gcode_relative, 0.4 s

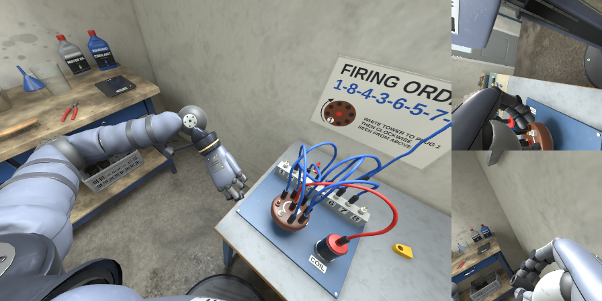R 527 -389 588, -20 85 -48, 95 29 12, 11, tips 15 34 124, 24 59 125, 6 61 125, -10 42 56, -22 42 51. L 381 55 200, 23 -46 -86, 89 46 0, 28, tips 15 -25 124, 24 -69 126, 6 -69 126, -10 -40 66, -21 -39 60. Base. Camera 127 19 638, 65 16 -74, 24 -97 0

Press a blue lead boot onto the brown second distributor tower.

T1 G91 G1 X0.0 Y0.0 Z0.0 A0.0 B0.0 C0.0 S0.0
T2 G91 G1 X0.0 Y0.0 Z0.0 A0.0 B0.0 C0.0 S28.1
M100 (base) -11.9 0.3 -3.2
